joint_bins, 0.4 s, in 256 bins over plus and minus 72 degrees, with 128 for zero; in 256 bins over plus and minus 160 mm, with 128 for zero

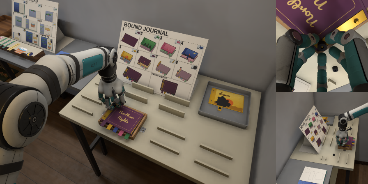R joints -37 48 69 0 63 -70, 596 401 53, 0 0 -100, -29 96 0, 27, tips 0 -22 147, 21 -7 146, 12 18 146, -13 18 146, -20 -7 146. Torso joints 579. Base. Camera 346 -121 703, 41 56 -72, 78 -62 -3

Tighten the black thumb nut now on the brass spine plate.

128 128 128 128 128 48 40 128 130 128 127 128 128 128 127 128 129 127 128 130 129 128 128 128 128 128
